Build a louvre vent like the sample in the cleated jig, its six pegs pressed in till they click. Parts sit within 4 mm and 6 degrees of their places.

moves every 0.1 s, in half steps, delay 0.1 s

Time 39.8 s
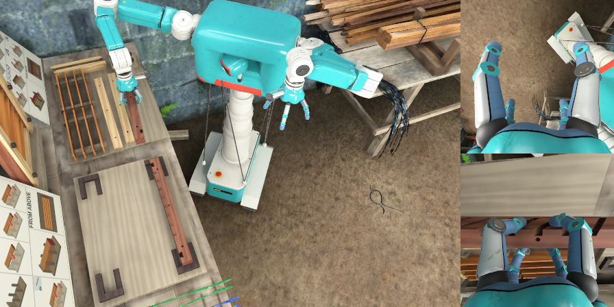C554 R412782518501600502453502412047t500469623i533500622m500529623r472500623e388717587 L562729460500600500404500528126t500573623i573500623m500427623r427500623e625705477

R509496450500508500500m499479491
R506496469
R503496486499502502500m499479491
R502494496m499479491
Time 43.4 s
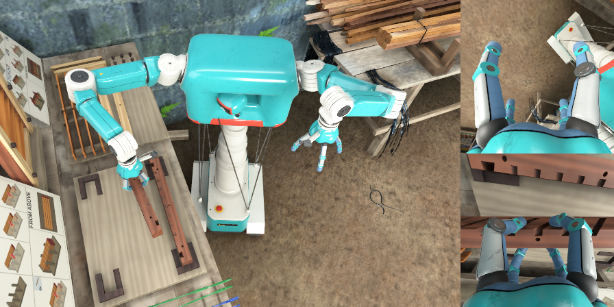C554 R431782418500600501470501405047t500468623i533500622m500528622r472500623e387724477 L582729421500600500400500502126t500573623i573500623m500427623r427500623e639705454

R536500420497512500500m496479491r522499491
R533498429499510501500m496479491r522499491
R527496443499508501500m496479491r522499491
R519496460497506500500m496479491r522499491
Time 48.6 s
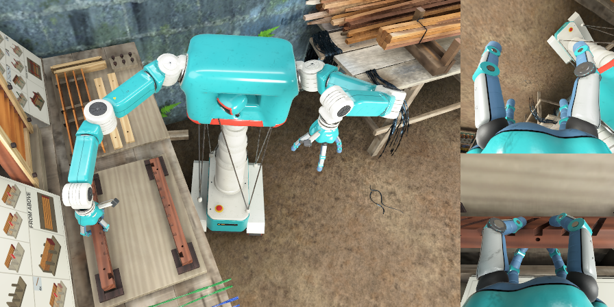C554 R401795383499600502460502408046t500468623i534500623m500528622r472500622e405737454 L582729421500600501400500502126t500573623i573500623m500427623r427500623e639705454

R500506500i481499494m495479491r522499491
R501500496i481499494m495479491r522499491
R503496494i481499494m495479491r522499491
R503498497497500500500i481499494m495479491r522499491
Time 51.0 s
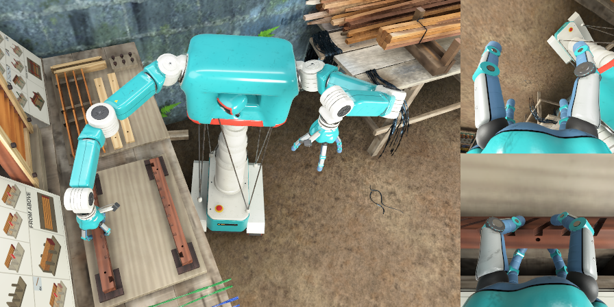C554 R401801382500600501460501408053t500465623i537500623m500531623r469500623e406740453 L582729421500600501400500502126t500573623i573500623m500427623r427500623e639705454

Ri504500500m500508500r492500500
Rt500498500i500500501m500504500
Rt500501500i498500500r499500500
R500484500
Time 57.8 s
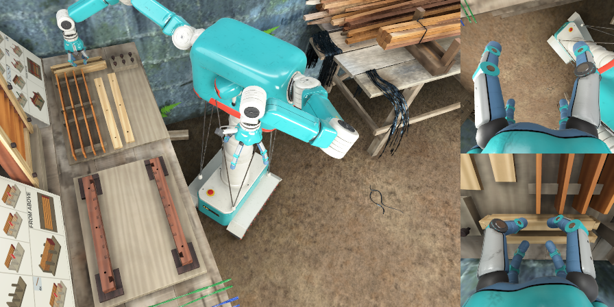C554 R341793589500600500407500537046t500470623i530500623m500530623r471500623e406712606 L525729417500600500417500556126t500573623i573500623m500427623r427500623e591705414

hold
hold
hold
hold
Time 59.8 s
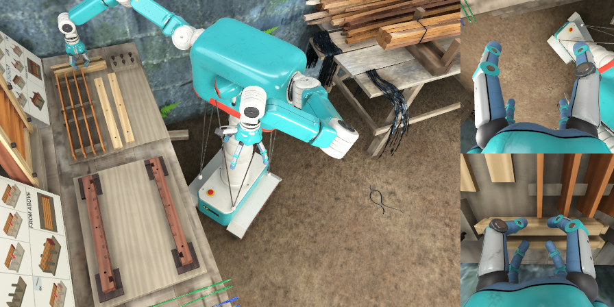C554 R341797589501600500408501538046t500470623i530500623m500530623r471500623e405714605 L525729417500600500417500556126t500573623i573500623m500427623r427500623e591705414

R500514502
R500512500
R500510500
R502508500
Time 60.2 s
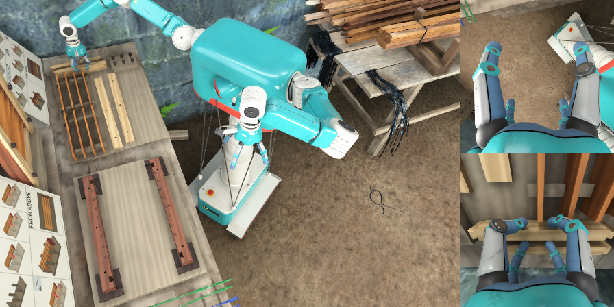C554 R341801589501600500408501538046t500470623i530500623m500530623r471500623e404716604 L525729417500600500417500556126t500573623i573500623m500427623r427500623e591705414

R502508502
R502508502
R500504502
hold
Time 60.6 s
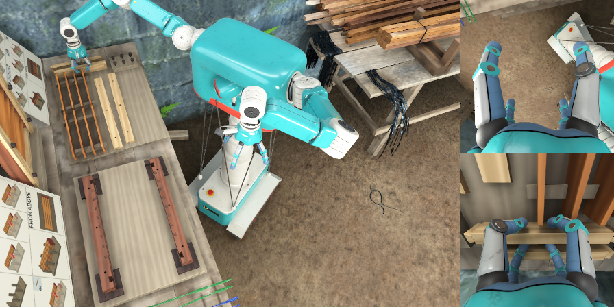C554 R341803589501600500408501538046t500470623i530500623m500529623r471500623e404716604 L525729417500600500417500556126t500573623i573500623m500427623r427500623e591705414

hold
hold
hold
Rt500505500i495500500m500496501r505500500
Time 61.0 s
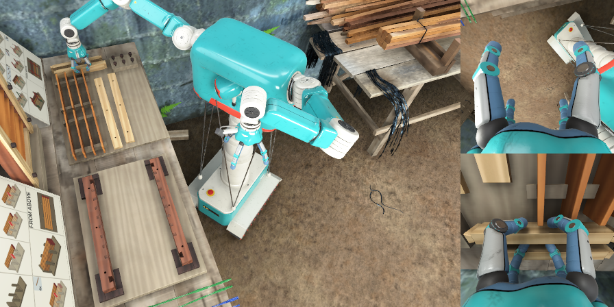C554 R341803589501600500408501538046t500470623i530500623m500529623r471500623e404716604 L525729417500600500417500556126t500573623i573500623m500427623r427500623e591705414

Rm500496500
Rt500505500i495500500m500495500r505500500
Rt500505500i494500500m500495500r505500500
Rt500505500i495500500m500495500r505500500
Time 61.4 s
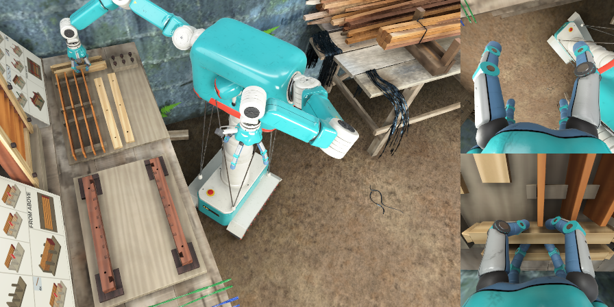C554 R341803589501600500408501538037t500475623i525500623m500526623r474500623e404717604 L525729417500600500417500556126t500573623i573500623m500427623r427500623e591705414

Rt500503500i494500500m500498500r503500500
Rt500503499i495500498m500495498r505500498
Rt500507496i489500495m500489495r511500495
Rt500511494i484500492m500483492r517500492
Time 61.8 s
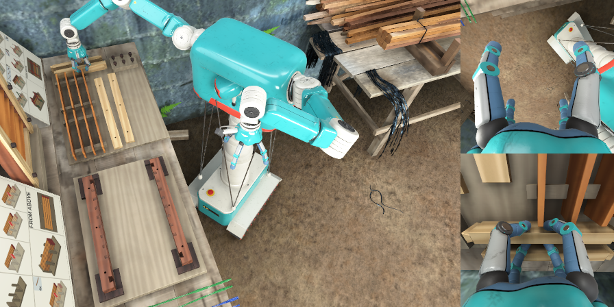C554 R341803589501600500408501538033t500478624i522500624m500524624r476500624e404717604 L525729417500600500417500556126t500573623i573500623m500427623r427500623e591705414

Ri484500492r517500492
Rt500510496r516500493
hold
hold
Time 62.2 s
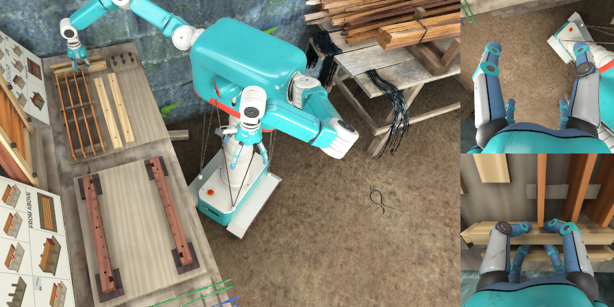C554 R341804589501600500408501538030t500479622i521500623m500522622r478500623e404717604 L525729417500600500417500556126t500573623i573500623m500427623r427500623e591705414

R502474500
R502448500
R503416496500498500500
R507400485500492500500
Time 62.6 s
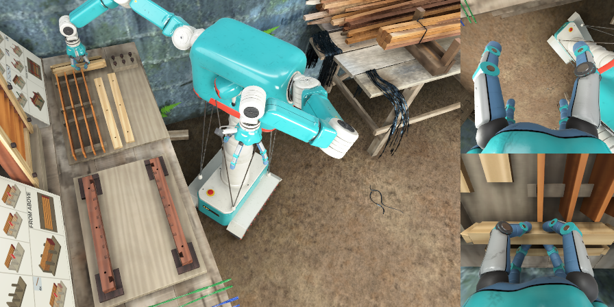C554 R341799589501600500408501538030t500479622i521500623m500522622r478500623e405714605 L525729417500600500417500556126t500573623i573500623m500427623r427500623e591705414

R515418456500472500500
R523452427500454500500
R528480410500446500500
R530492404500444500500
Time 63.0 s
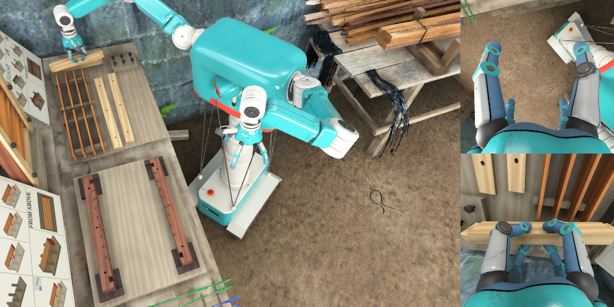C554 R344783580501600500402501520030t500479622i521500623m500522622r478500623e408709607 L525729417500600500417500556126t500573623i573500623m500427623r427500623e591705414

R532496402498442500500
R532498404498440500500
R532498404498442500500
R530498404500442500500
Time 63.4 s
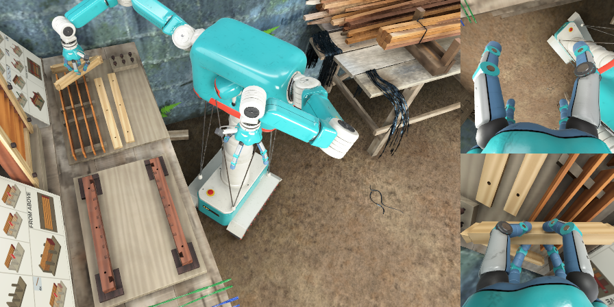C554 R351782559501600500403501477030t500479622i521500623m500522622r478500623e405712603 L525729417500600500417500556126t500573623i573500623m500427623r427500623e591705414

R530496404500442500500
R532496404498442500500e472522456
R532496404498442502500e473522452
R531496406498444502500
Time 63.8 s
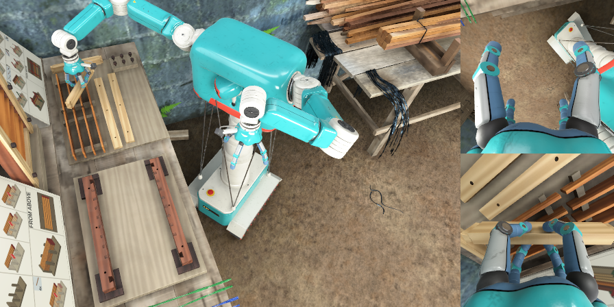C554 R357782538502600500422501438030t500479622i521500623m500522622r478500623e399717596 L525729417500600500417500556126t500573623i573500623m500427623r427500623e591705414

R528498420500450500500
R521496435500460500500
R513496454498472500500
R510498469498482500500
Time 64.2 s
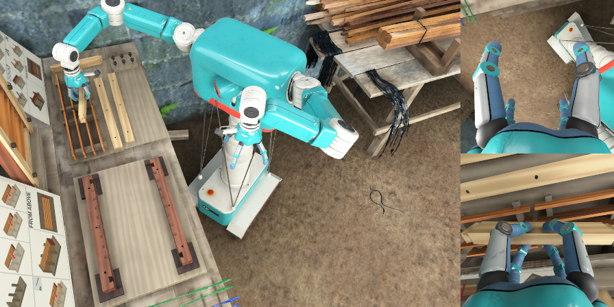C554 R362782521501600500449501414030t500479622i521500623m500522622r478500623e394723585 L525729417500600500417500556126t500573623i573500623m500427623r427500623e591705414

R505496487
R502496498500498500500
R502496502
hold
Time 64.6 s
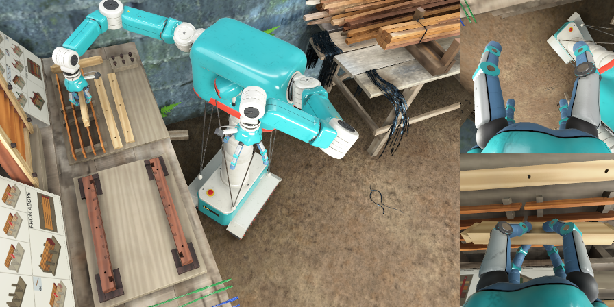C554 R363782516502600500457500410030t500479622i521500623m500522622r478500623e393724582 L525729417500600500417500556126t500573623i573500623m500427623r427500623e591705414

hold
B501500505
B502500515
B503500528
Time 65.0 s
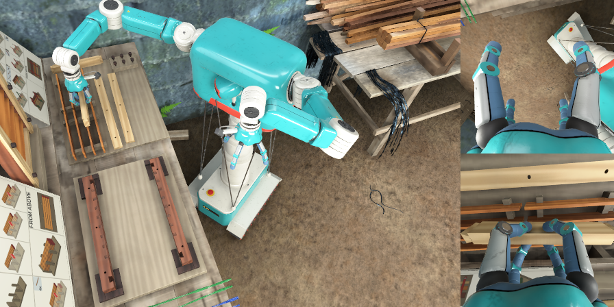C554 R363782516502600500457500410030t500479622i521500623m500522622r478500623e393724582 L525729417500600500417500555126t500573623i573500623m500427623r427500623e591705414

R502496498 B504501540
R502496499500498502500 L504498501 B505502548
L502498499 B507504556
R501498498 B508505563
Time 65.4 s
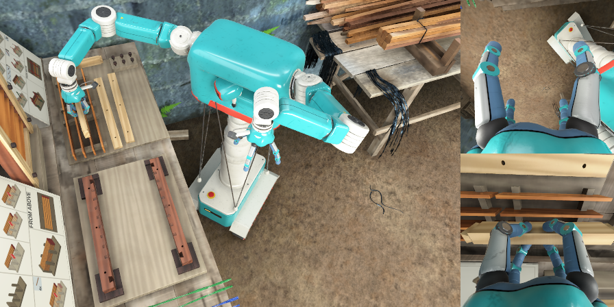C554 R365782498501600500467500406030t500479622i521500623m500522622r478500623e387724566 L536729416500600500411500547126t500573623i573500623m500427623r427500623e601705420

Rm499485493 B509507565
Rm499485493 L502498501 B509509567
Rm499485494 L502498501 B509512567
Rm499485494 B510515566
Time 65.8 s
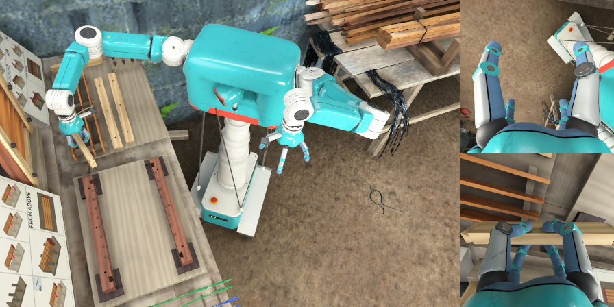C554 R373782459501600500489500401030t500479622i521500623m500522622r478500623e380724531 L558729417500600500403500526126t500573623i573500623m500427623r427500623e622705435

Rm499485494 B510517564
Rm499485493 B509519560
R502496501m499485493 B509522554
Rm499485493 B508525548
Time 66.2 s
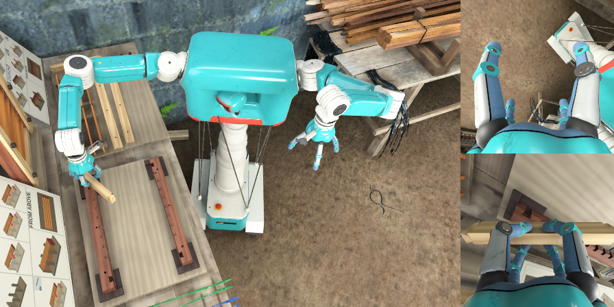C554 R393782418501600500513500401030t500479622i521500623m500522622r478500623e382724489 L582729422500600501400500501126t500573623i573500623m500427623r427500623e639705456

Rm498485494 B507527543
Rm498485494 B505529536
R500496503m498485494 L500498500 B504532527
Rm498485493 B503534518
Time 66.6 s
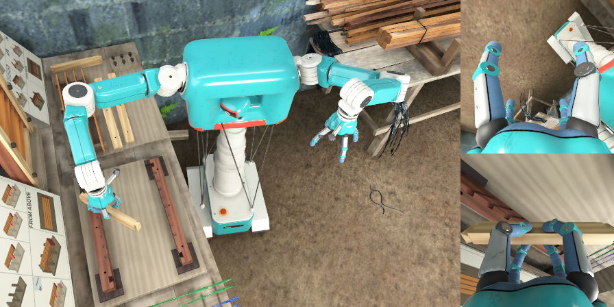C554 R414782389501600500532500405030t500479622i521500623m500522622r478500623e390724457 L600729430500600501402500482126t500573623i573500623m500427623r427500623e649705474

R498498501m498485493 B501535508
R497498502m498485493 B498536498
Rm498485493 B496537495
Rm498485494 L497494507
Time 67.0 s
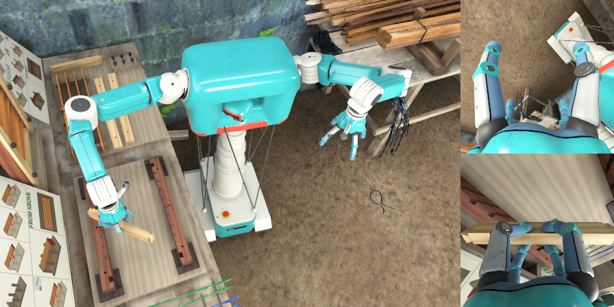C554 R422783380501600501538500407029t500479622i521500623m500522622r478500623e394724447 L605730431500600501403500476126t500573623i573500623m500427623r427500623e651705479

Rm498485494
Rm498485494
Rm498485493
Rm498485493
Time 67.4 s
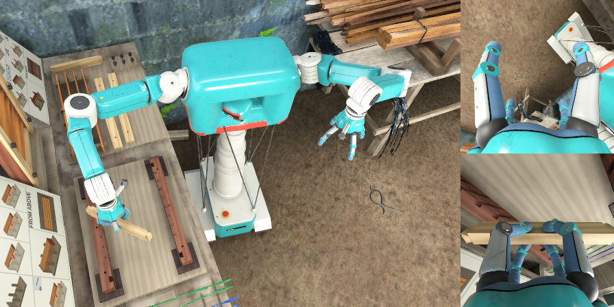C554 R421782381501600500537500407030t500479622i521500623m500522622r478500623e393724448 L604729431500600501403500477126t500573623i573500623m500427623r427500623e651705478

Rm498485493
Rm498485493
Rm498485493
Rm498485493
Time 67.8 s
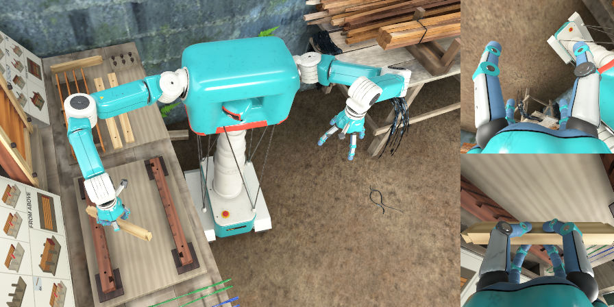C554 R421782381501600500537500407029t500479622i521500623m500522622r478500623e393724448 L604729431500600501403500477126t500573623i573500623m500427623r427500623e651705478

R502496499500498500500m498485494 B500500500
R512498488500490500500m498485494
R521500470500480500500m498485493
R545498451500466500500m498485493 L503496508
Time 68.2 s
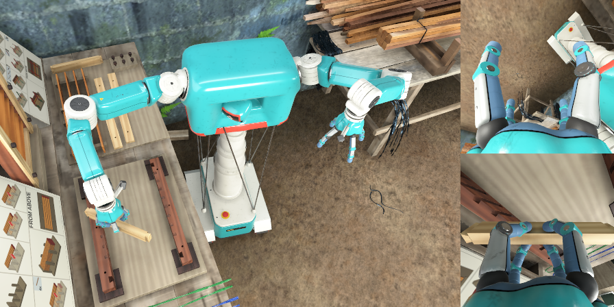C554 R422783378501600501541500409030t500479622i521500623m500522622r478500623e393724447 L604730429500600501403500478126t500573623i573500623m500427623r427500623e651705475

R558496438498456501500m498485493
R560502430498452501500m498485493 L501498502
R556504428498450501500m498485494 L500500496
R557500429498450501500m498485494
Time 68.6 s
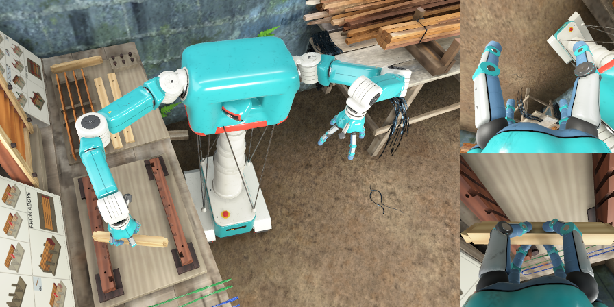C554 R434783365501600501568500427029t500479622i521500623m500522622r478500623e404730433 L604729431500600501403500477126t500573623i573500623m500427623r427500623e651705478

R557500432498450501500m498485494
R549504442498456501500m498485493 L498496501
R539510453498466501500m498485493
R521514473498480501500m498485493
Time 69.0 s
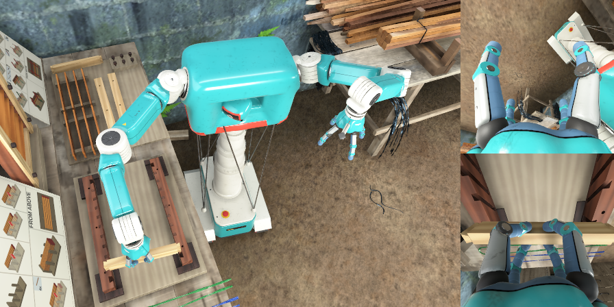C554 R446785351500600501589500454030t500479622i521500623m500522622r478500623e422733421 L604729431500600501403500477126t500573623i573500623m500427623r427500623e651705478

R509516492m498485493
R498510501m498485493
Rm498485494
Rm498485494
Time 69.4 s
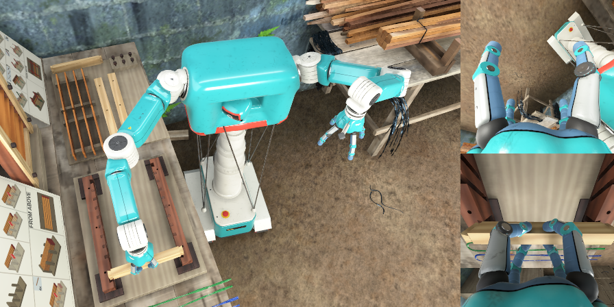C554 R447788348500600500592500460029t500479622i521500623m500522622r478500623e428735418 L604729431500600501403500477126t500573623i573500623m500427623r427500623e651705478

Rm498485494
R499496503m497485493
Rm497485493
Rm497485493 L499498503
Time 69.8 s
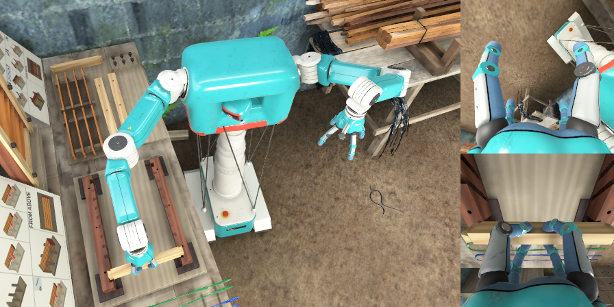C554 R447788348500600500592500460030t500479622i521500623m500522622r478500623e428735418 L604729431500600501403500477126t500573623i573500623m500427623r427500623e651705478

Rm497485493
Rm497485493
Rm497485493
Rm497485493
R497496499498500501500m497485493
R496494498499500503500m497485493
R496496498m497485494
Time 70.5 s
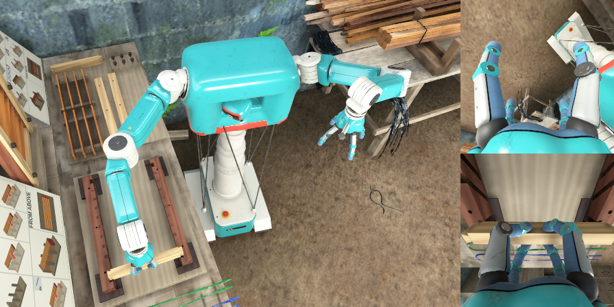C554 R447788348499600500591501460029t500479622i521500623m500522622r478500623e428735418 L604729431500600501403500477126t500573623i573500623m500427623r427500623e651705478

R500500500t500510495m497485494
R501504502m497485493
R501506502m497485493
R501506502m497485493
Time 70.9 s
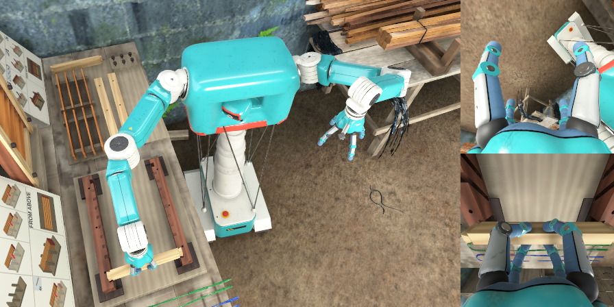C554 R447789348498600500591501460029t500479622i521500623m500522622r478500623e429736418 L604729431500600501403500477126t500573623i573500623m500427623r427500623e651705478

R499506503m497485494
R498506501m497485494
R498508501m497485494
R501508502m497485493
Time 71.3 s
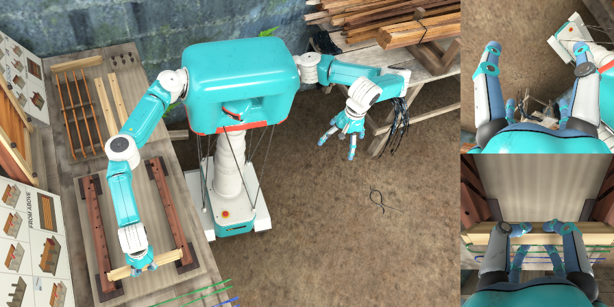C554 R447791348499600500591501460029t500479622i521500623m500522623r478500623e429737418 L604729431500600501403500477126t500573623i573500623m500427623r427500623e651705478

R501508502m497485493
R499506503m497485493
R498506501m497485493
R498506501m497485493
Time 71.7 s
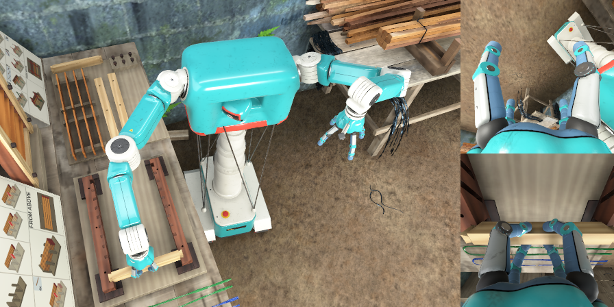C554 R447794348499600500592501460029t500479622i521500623m500522622r478500622e429738418 L604729431500600501403500477126t500573623i573500623m500427623r427500623e651705478

R501508502m497485493
R501508502m497485493
R499508503m497485493
R499508503m497485493
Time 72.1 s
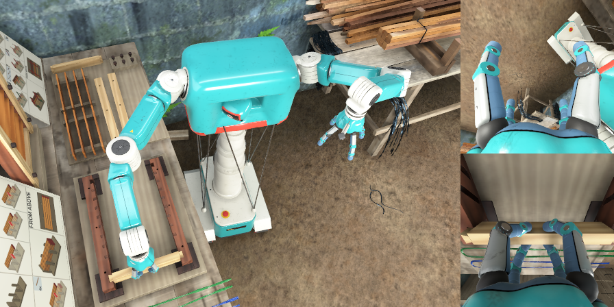C554 R447796348499600500591501460029t500479622i521500623m500522622r478500622e429739418 L604729431500600501403500477126t500573623i573500623m500427623r427500623e651705478

R498508501m497485493
R500508500t500510496m497485493r516500493
R501508502m497485493
R501506502m497485493
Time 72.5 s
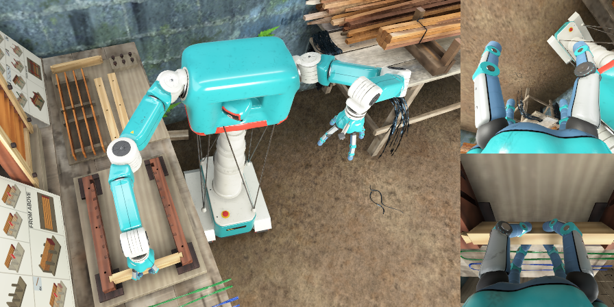C554 R447799348499600500591501460029t500479622i521500623m500522622r478500622e430741418 L604729431500600501403500477126t500573623i573500623m500427623r427500623e651705478

R499504503m497485493
Rm497485494
Rm497485494
Rm497485494
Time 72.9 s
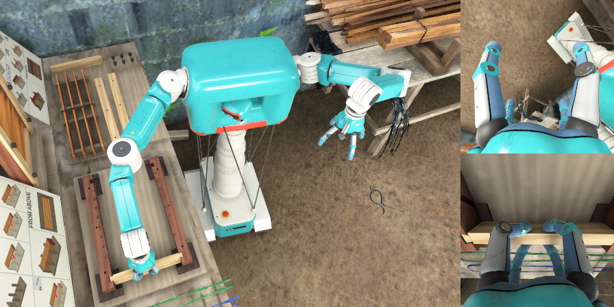C554 R447800348499600500591501460029t500479622i521500623m500522622r478500622e430741418 L604729431500600501403500477126t500573623i573500623m500427623r427500623e651705478

Rm497485494
Rt500508497i489500495m498488495r512500495
Rt500503499i496500499m499496499r504500499
Rt500499500i501500500m500501500r499500500
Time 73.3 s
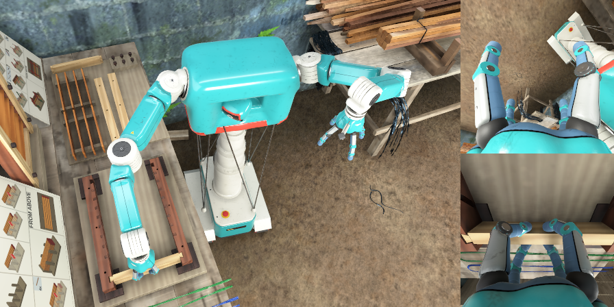C554 R447800348499600500591501460030t500479622i521500623m500522622r478500623e430741418 L604729431500600501403500477126t500573623i573500623m500427623r427500623e651705478

Rt500498500i502500500m500502500r498500500
Rt500497500i503500500m500503500r497500500
Rt500496500i504500500m500504500r496500500
R500498500t500491500i509500500m500508500r492500500
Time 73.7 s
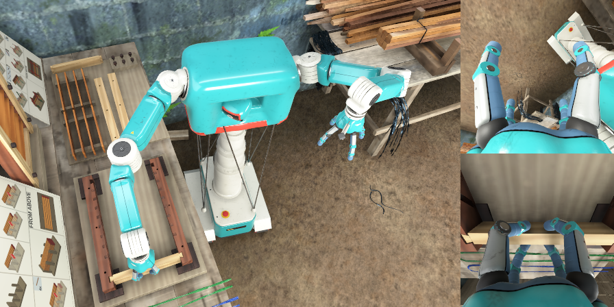C554 R447800348499600500591501460036t500476623i524500623m500525623r475500623e430741418 L604729431500600501403500477126t500573623i573500623m500427623r427500623e651705478

Rt500493500
Rm500504500r496500500
Ri502500500
R501492502e498490501
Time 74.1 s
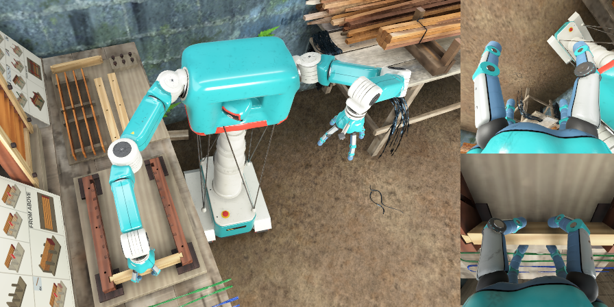C554 R447800347498600500591501460050t500469623i531500623m500532623r468500623e430741418 L604729431500600501403500477126t500573623i573500623m500427623r427500623e651705478

R499476503
R498452504
R494428513500504500500
R488414526500510500500
